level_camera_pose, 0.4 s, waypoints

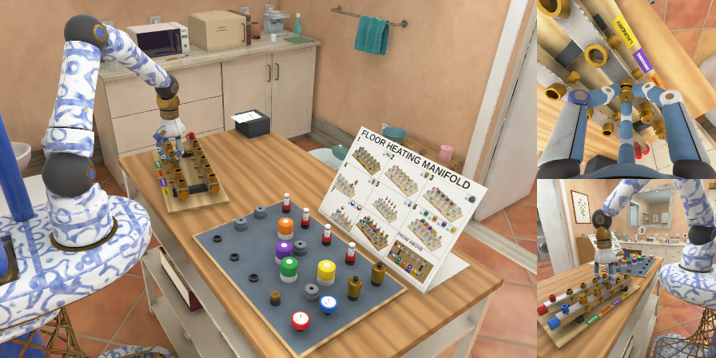R -316 697 1278, -2 100 -1, -70 -1 72, 18, tips 0 -18 146, 15 8 146, -14 8 147. Base. Camera 801, 1 52 85, 100 -1 0
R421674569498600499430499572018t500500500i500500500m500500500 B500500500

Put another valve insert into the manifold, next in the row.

R421675569498600499430499572003t500506498i493496497m507495497
